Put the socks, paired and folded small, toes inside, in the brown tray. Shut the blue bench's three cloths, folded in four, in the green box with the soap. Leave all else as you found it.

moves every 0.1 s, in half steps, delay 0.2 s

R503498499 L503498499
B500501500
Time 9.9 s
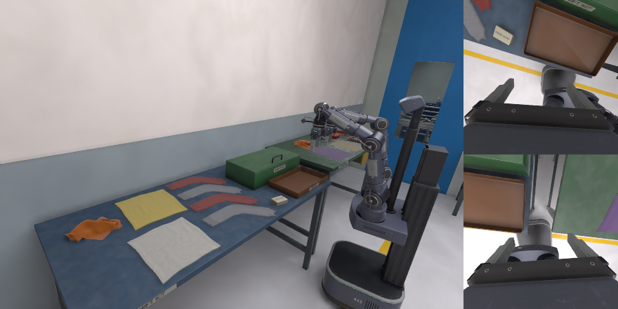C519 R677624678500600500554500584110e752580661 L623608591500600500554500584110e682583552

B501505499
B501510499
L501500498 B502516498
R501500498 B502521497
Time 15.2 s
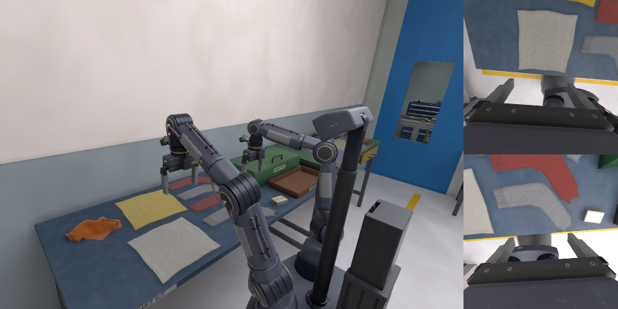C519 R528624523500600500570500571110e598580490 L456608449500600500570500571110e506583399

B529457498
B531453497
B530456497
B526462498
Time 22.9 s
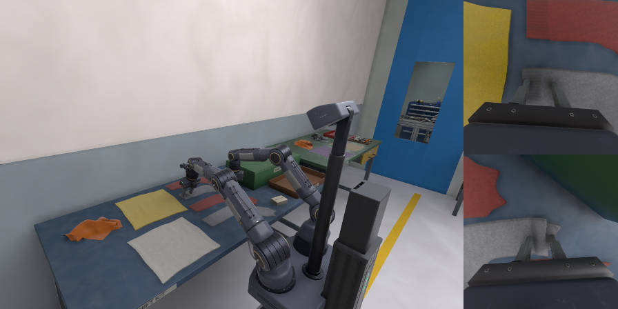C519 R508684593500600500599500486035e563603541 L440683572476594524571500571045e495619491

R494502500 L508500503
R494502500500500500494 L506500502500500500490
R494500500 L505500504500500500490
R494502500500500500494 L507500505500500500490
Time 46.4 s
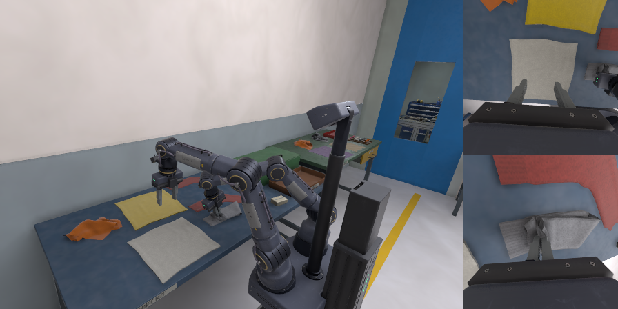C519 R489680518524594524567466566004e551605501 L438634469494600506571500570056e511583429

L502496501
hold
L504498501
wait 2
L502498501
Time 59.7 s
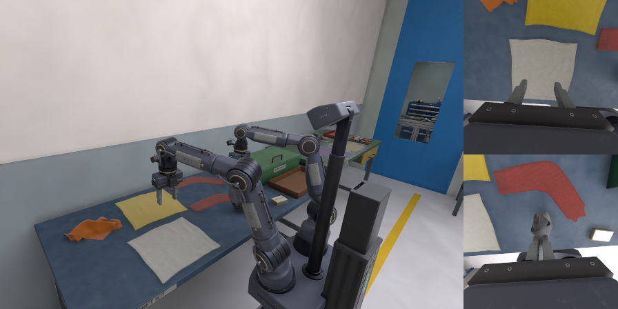C519 R511632536498600498572503570007e589582520 L438634469494600506571500570056e511583430

R554468534e529492502
R567472545503500497500
R577476552
R587482560503500497500
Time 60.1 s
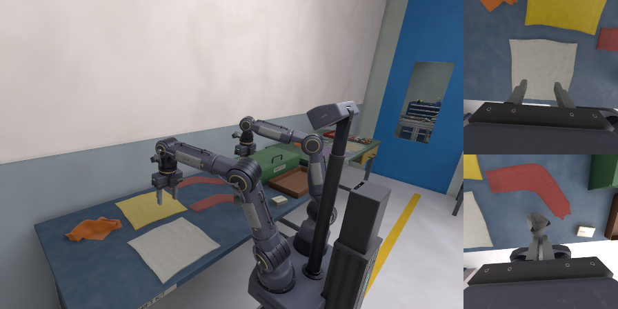C519 R520624541501600501571499571007e593581521 L438634469494600506571500570056e511583430

R586488562
R584494563503500497500
R580498562
R582500563503500497500
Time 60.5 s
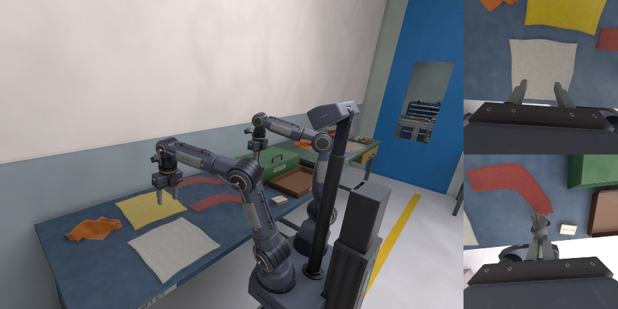C519 R537621554502600502571497571007e606579524 L438634469494600506571500570056e511583430

R582498567503500497500
R586498570504500495500
R584498570
R586498570503500497500
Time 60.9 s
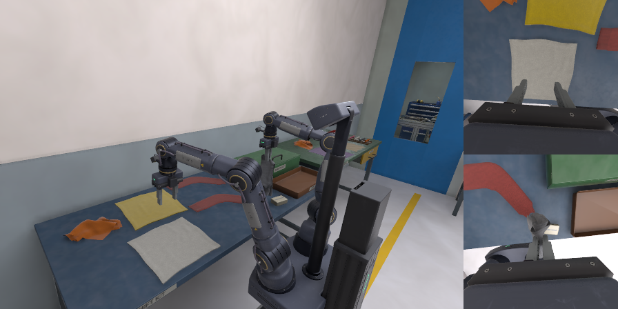C519 R554621567504600504571494570007e617580527 L438634469494600506571500570056e511583430

R587498573503500497500
R583500571506500496500
R581500571
R580498568504500495500
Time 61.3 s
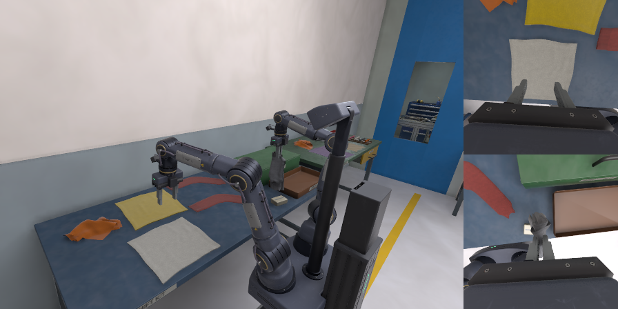C519 R572621582506600506571492570007e625581528 L438634469494600506571500570056e511583430

R576498567504500495500
R569498562
R567500562505500498500
R566502559505500498500
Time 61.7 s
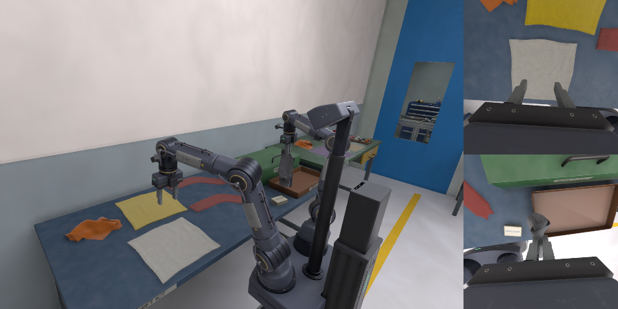C519 R586621595509599508570488570007e626581529 L438634469494600506571500570056e511583430

R562506558504500495500
R562510558504500495500
R564516560506500496500
R561518557505500498500
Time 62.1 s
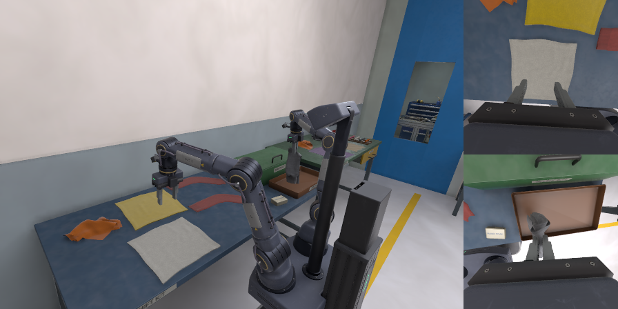C519 R599621607510599510570486570007e624581532 L438634469494600506571500570056e511583430

R557520554503500497500e472508526
R553520548503500497500e474508527
R546520544505500498500
R539516535505500498500
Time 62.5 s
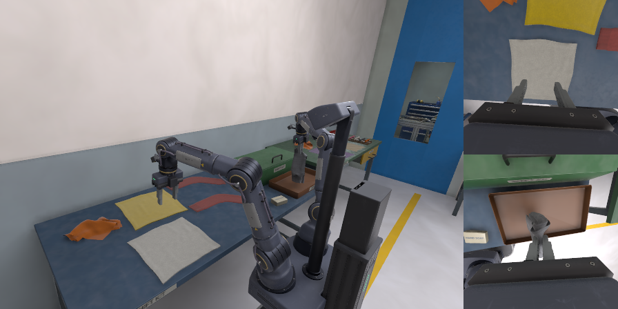C519 R613626621513598512570482570007e619583537 L438634469494600506571500570056e511583430

R527512524
R514506513
hold
hold
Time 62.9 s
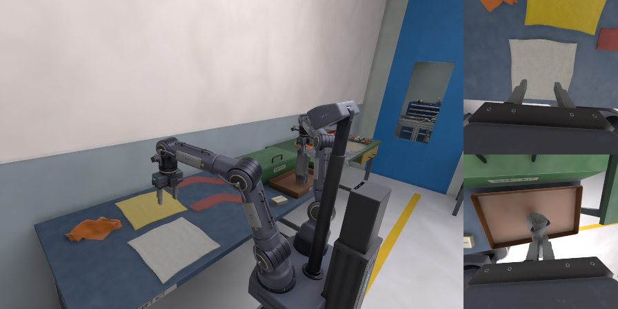C519 R620629628514598514569480569007e616584542 L438634469494600506571500570056e511583430

hold
R501498498501500498500
hold
hold
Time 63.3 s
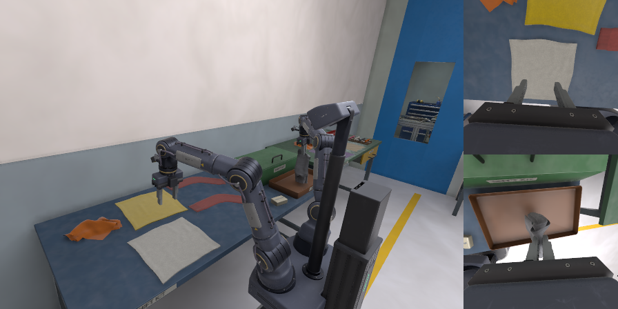C519 R621630628514598515569480569007e616585542 L438634469494600506571500570056e511583430

hold
hold
hold
hold
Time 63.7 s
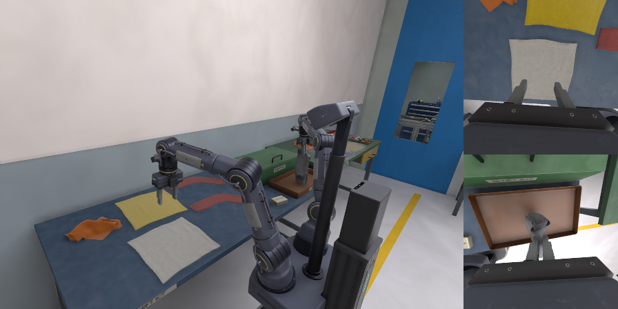C519 R621630628515598515569479569007e616585542 L438634469494600506571500570056e511583430

hold
hold
hold
R510504508
R517508519
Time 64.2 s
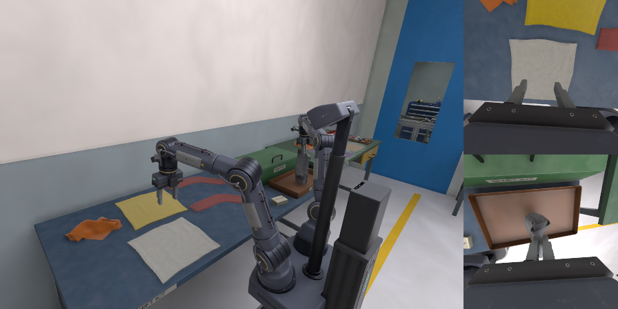C519 R621630628515598515569479569007e616585542 L438634469494600506571500570056e511583430

R522514527
R525520530
R529526531
R529532531
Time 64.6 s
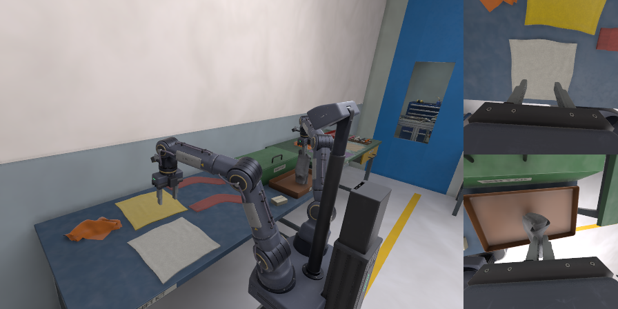C519 R624632632515598514569479569007e615586545 L438634469494600506571500570056e511583430

R530538534
R530544534
R529546531
R530544530
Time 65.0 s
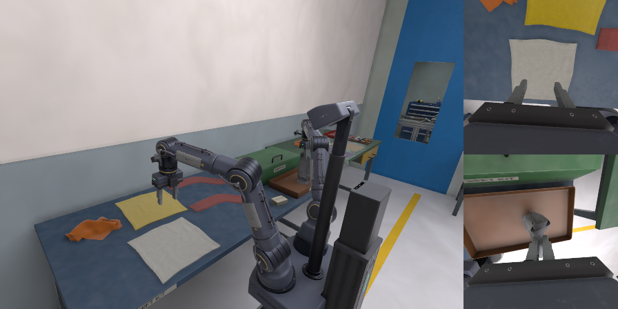C519 R630639639515598514569479569007e614590552 L438634469494600506571500570056e511583430

R531542528
R529540527
R529538527503500499500
R529538527
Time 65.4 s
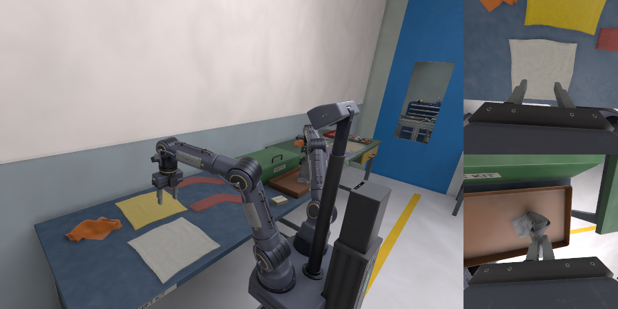C519 R635648645515598514569479569007e614595559 L438634469494600506571500570056e511583430

R529538525503500499500
R527536526503500499500
R524534523503500497500
R522530521
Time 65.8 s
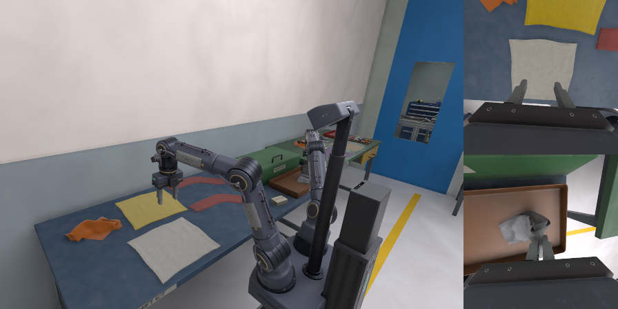C519 R642657651515598515569478569007e615600565 L438634469494600506571500570056e511583430

R518522515
R513514511503500499500
R507508505
hold
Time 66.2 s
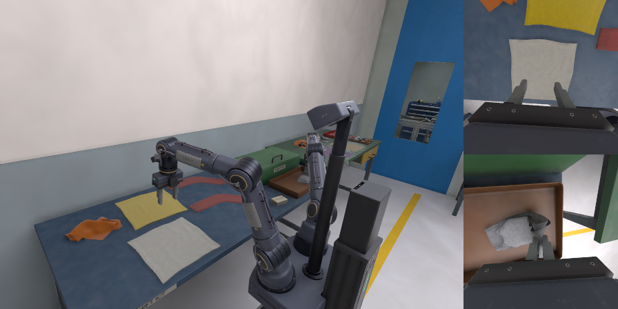C519 R646663656517597516569477569007e617605570 L438634469494600506571500570056e511583430

hold
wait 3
R499496496
hold
hold
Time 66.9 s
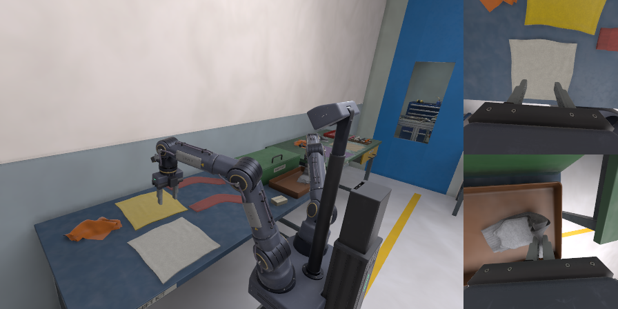C519 R647664656517597517569476568007e617606570 L438634469494600506571500570056e511583430

hold
R493492491503500497500
R485488482507500492500
R479486476512500489500
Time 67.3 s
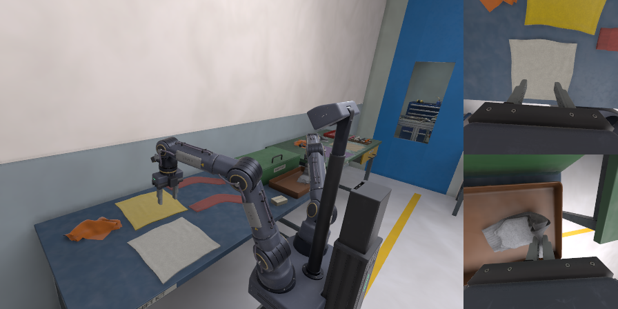C519 R646664656517597517569476568007e617605570 L438634469494600506571500570056e511583430

R478490473512500489500
R476494471512500489500e474462453
R475500470510500489500
R473506469511500487500
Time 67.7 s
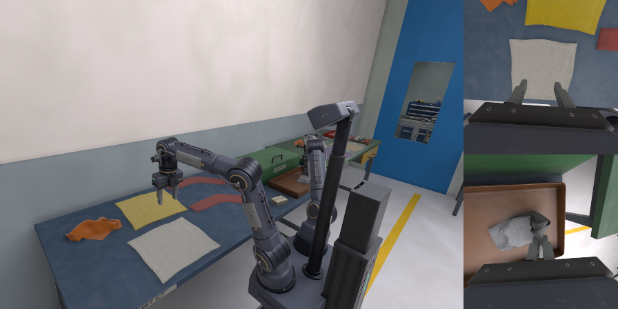C519 R642662651524594524567466566007e613597562 L438634469494600506571500570056e511583430

R473510469513500488500
R475512470512500489500
R476514471510500489500
R481516474510500489500
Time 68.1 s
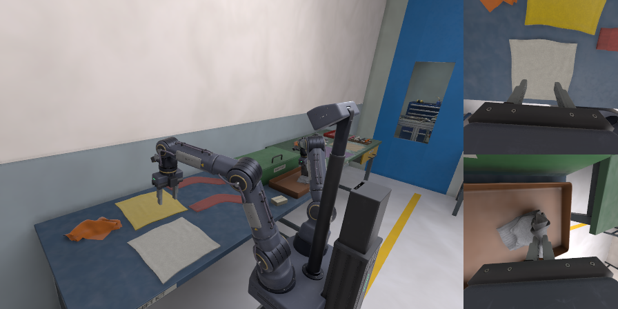C519 R637663646531590531564456563007e608591553 L438634469494600506571500570056e511583430

R481518476510500489500
R482522479510500489500
R484524480510500491500
R486526480510500491500
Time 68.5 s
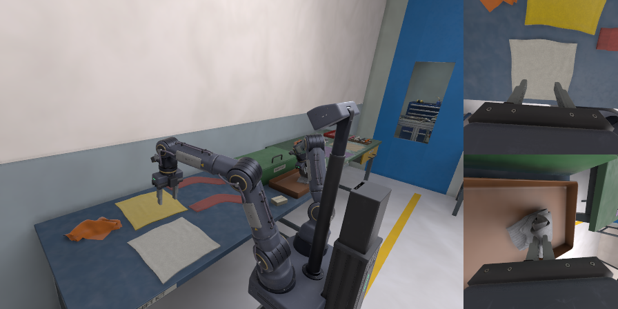C519 R632667641538584538560446560007e605588546 L438634469494600506571500570056e511583430

R487524483510500491500
R489520488507500492500
R493516489506500496500
hold
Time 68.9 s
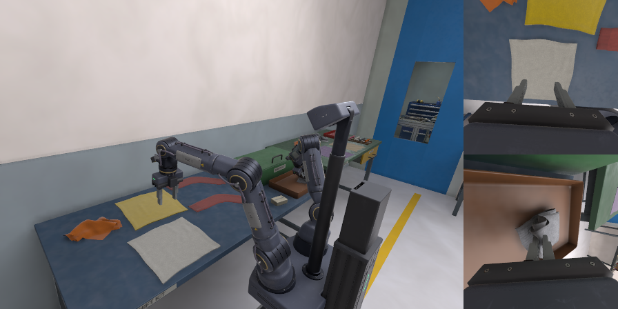C519 R629673637544578544555438555007e598587544 L438634469494600506571500570056e511583430

hold
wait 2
R501500498
R502502501
hold
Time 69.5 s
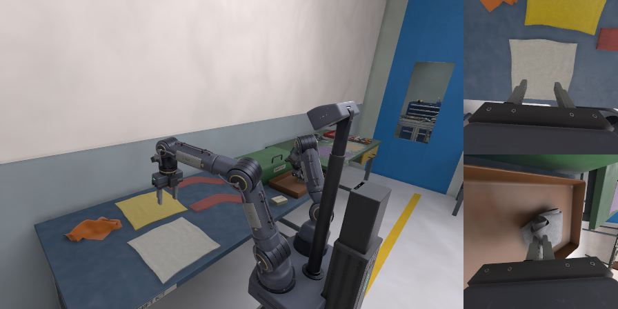C519 R628675636545577545555436554007e594588543 L438634469494600506571500570056e511583430

hold
hold
R498502495
R496504494500500500509
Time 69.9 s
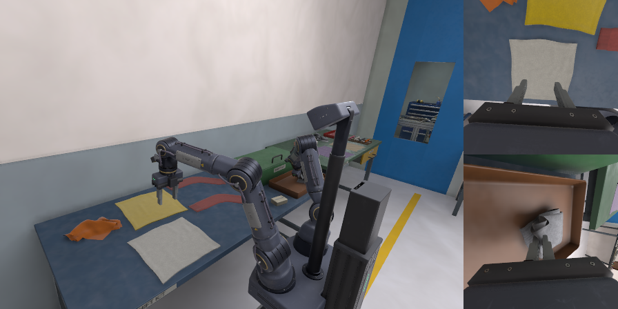C519 R628675636545577545555436554007e594588543 L438634469494600506571500570056e511583430

R494502494
R496500494501500498519
R496498492
R496496492500500500506
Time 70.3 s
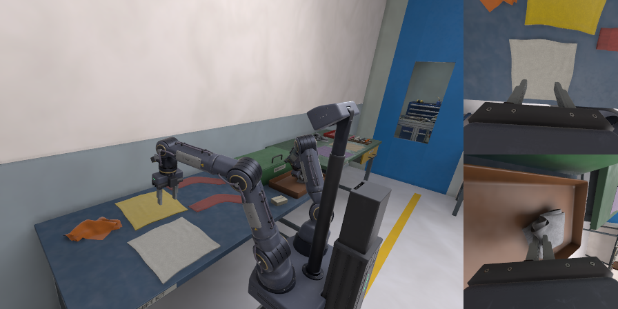C519 R627676635545577545555436554007e593588543 L438634469494600506571500570056e511583430

R493494489
R490494486499500502500
R485492482497500503500
R483490481497500503500
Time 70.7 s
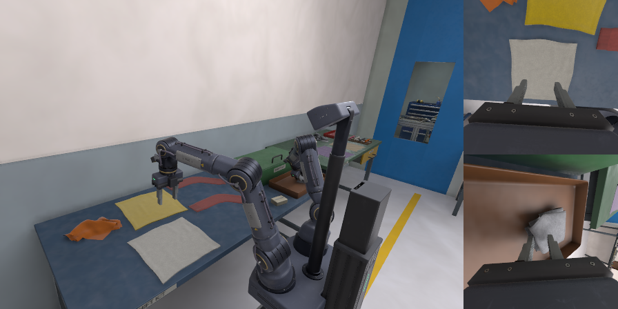C519 R626675634545577545554436554028e593588542 L438634469494600506571500570056e511583430

R482488479496500505500
R480486478494500504506
R480478478491500507500
R480468478487500512509
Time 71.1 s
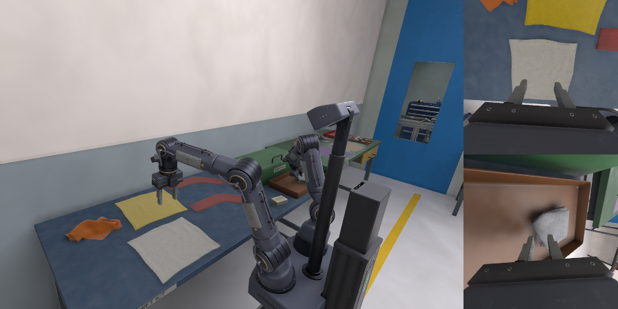C519 R622673630543579543556439556028e594586538 L438634469494600506571500570056e511583430

R479456480483500519500
R479448480480500521504
R478442479478500522500
R474440476478500522500
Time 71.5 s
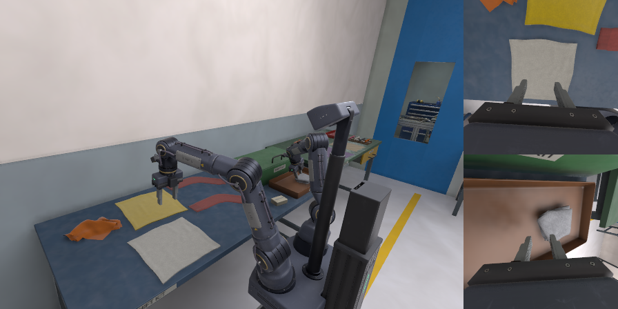C519 R617666626535587535562450561041e603583534 L438634469494600506571500570056e511583430

R471444473478502522500
R464446468480506521504
R458444464480508521500
R451442458479510522503
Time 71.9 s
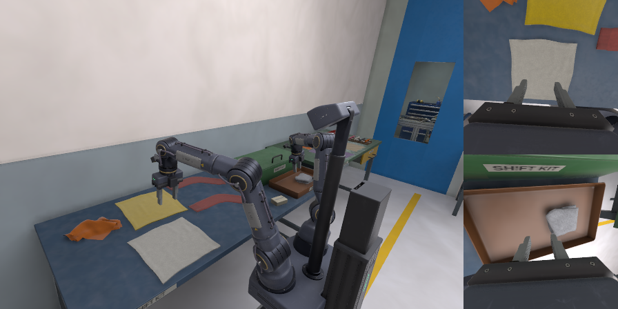C519 R611654621521596521568471567045e613581533 L438634469494600506571500570056e511583430

R453444458480512521500
R453448460483514519500
R459458466486512516500
R468468472489510513500
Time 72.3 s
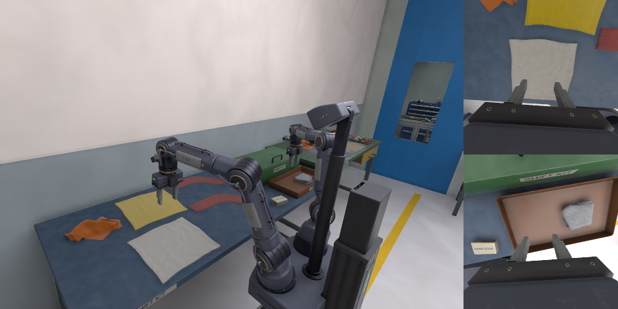C519 R601642613507600507576490564048e615581533 L438634469494600506571500570056e511583430

R484482484
R496494494497502501503
hold
hold
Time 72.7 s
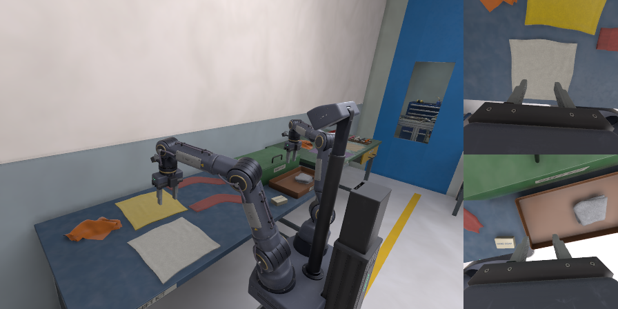C519 R596637608500600500580500560048e615581532 L438634469494600506571500570056e511583430

hold
hold
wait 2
B504499500
B515495500
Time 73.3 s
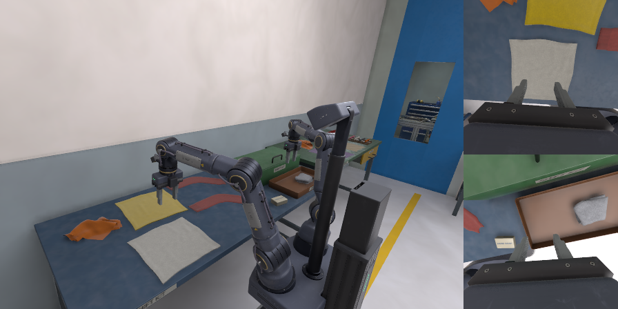C519 R596637608500600500580500560051e615581532 L438634469494600506571500570056e511583430

R500500500 B528492500
B533491501
B526493501
hold
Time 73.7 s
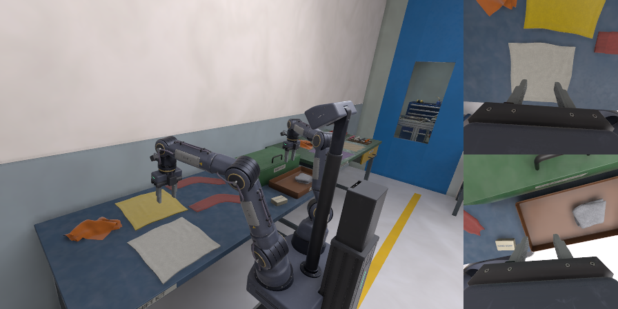C519 R593637613500600500580500560051e612581538 L436634474494600506571500570056e508583435

hold
hold
hold
hold
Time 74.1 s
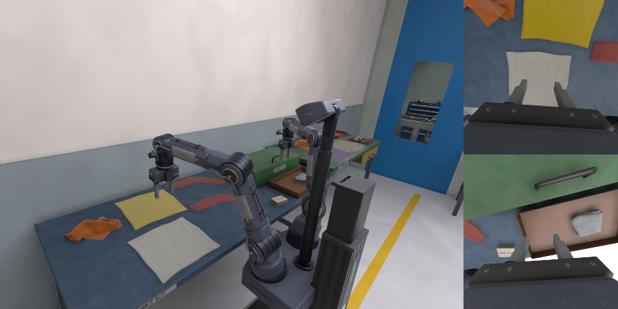C519 R590637619500600500580500560051e609581543 L432634480494600506571500571056e505583440

hold
hold
R482498479500504500500 L500502523503500503500
R459498460502506501500 L497506550506500506500
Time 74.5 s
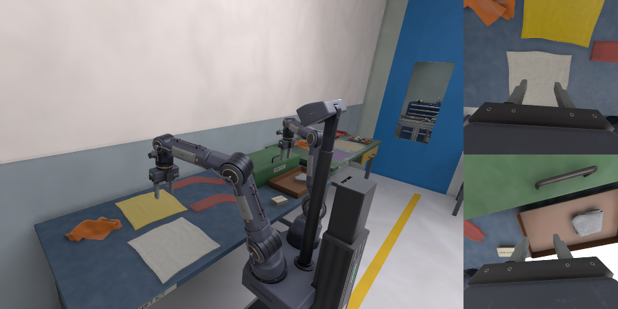C519 R589637619500600500580500560051e608581544 L432634480494600506571500571056e505583441

R443496450502508501500 L497510569507500509500
R438496447501510503500 L495510575509500510500
R429496441501512503500 L494514583511500510500
R424496439503514503503 L494514589511500510500
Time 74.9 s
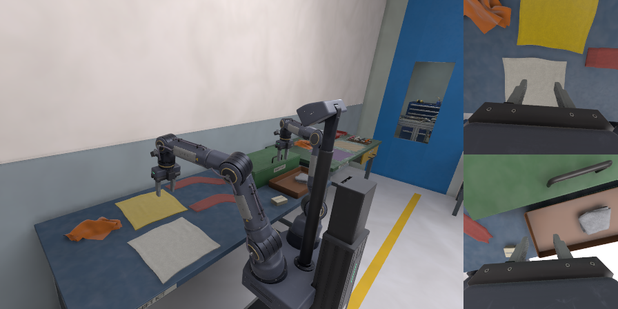C519 R582637613500600501582499557051e612580540 L432636488490599509571500571056e504584443

R421496441504516501500 L495516594511500512500
R421496443504516501500 L494516595512500513500
R420496444501516503500 L493518597512500513500
R419498446503516503500e462494480 L493518599513500511500
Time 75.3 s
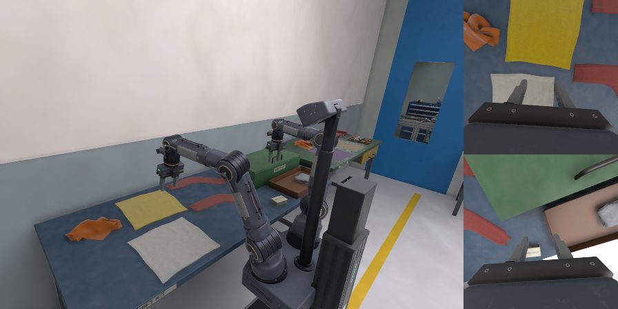C519 R566636601499600503587499549054e614580537 L430639507483597516571500571056e502584449

R424498452503516503500e457494478 L492520597513500511500
R426498457503516503500e455496478 L490520594512500513500
R433498466503514503500e452500481 L491520592511500512500
R435498473505514504500 L492520590511500510500
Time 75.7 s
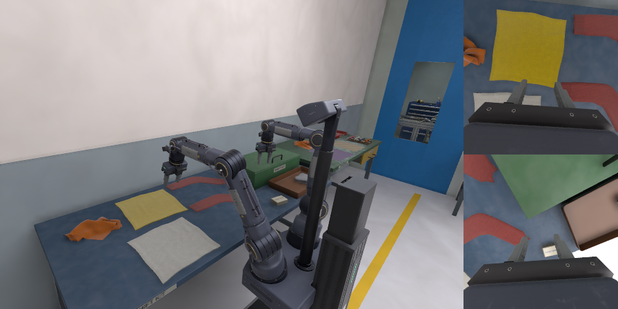C519 R549636591498600506592499538054e607579533 L429643528476594525571500571056e500586459

R438500485505516504500 L491520581509500510500
R435506492506518502500 L490520577509500510500
R428514505506518502500 L489524573507500509500
R423518513506518502500 L490524571508500507500
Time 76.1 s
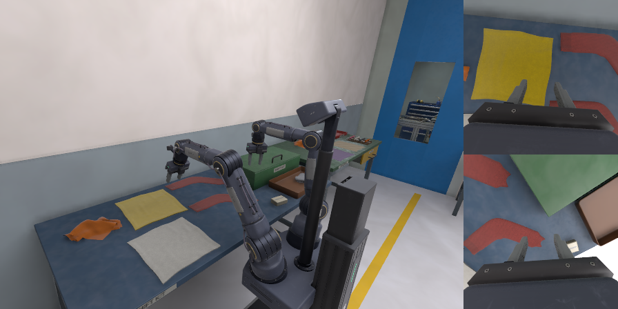C519 R537636586497600509596500529054e597579530 L427647544470590531571500571056e497590469

R418522522506518502500 L489526568506500506500
R416526528508518503500 L489528568506500506500
R418530535508518501500 L489530568506500506500
R423534539508516501500 L489530568508502507500
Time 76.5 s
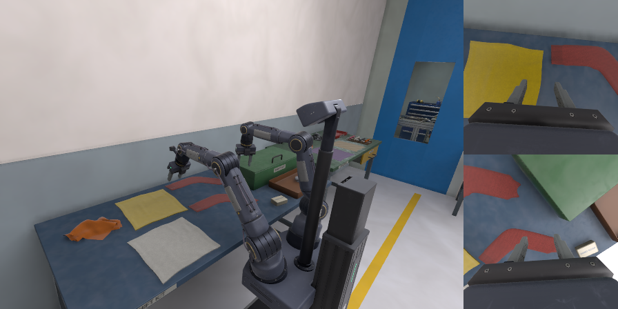C519 R519640588498599513599500515054e580583529 L424653561464586535571500571056e495596480

R430536541508514503500 L488532566508500507500
R438536544508512503500 L486532563506500506500
R447542549508510501500 L487532561506500506500
R454548552508508501500 L488532557506500506500
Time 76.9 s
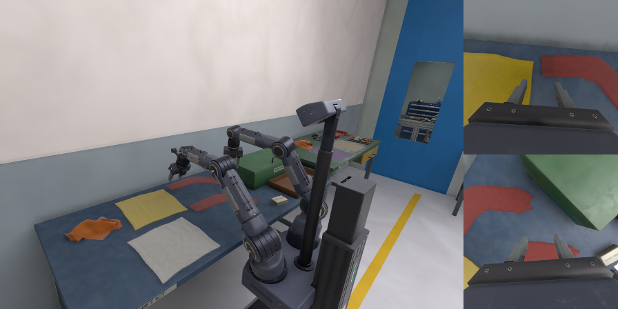C519 R503647596500598519600500503054e563592534 L422660576461583540571500571056e493604490

R460556554508508501500 L490530552504500506500
R461562556508508501500 L490528547504500506500
R465568558508506501500 L490526541
R468566555506504502500 L491522537503500503500
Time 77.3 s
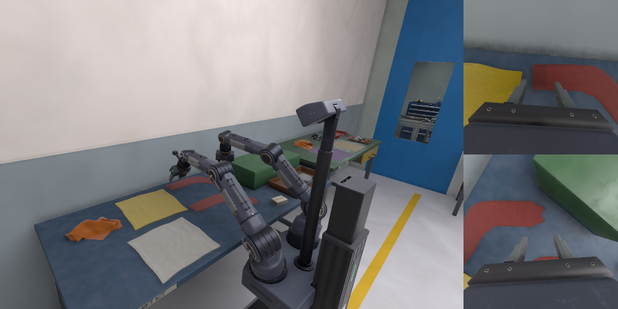C519 R493657607502597524600499496054e551604541 L419667588458580542571500571056e491615500

R478554545506504502500 L494518530503500503500
R486540535 L497514522
R493522519504502501500
L502500501
